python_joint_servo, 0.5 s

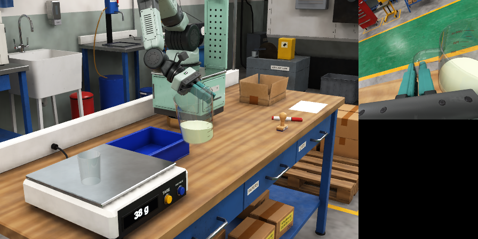R joints -5 42 22 119 88 45 36, 358 325 241, -10 87 -47, 98 1 -19, 10. Camera 1499 1015 574, -78 -55 -29, -58 82 -1
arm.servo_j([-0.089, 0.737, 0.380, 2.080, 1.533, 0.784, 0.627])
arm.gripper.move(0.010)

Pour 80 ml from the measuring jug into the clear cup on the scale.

arm.servo_j([-0.141, 0.810, 0.385, 1.793, 1.689, 0.635, 0.932])
arm.gripper.move(0.000)
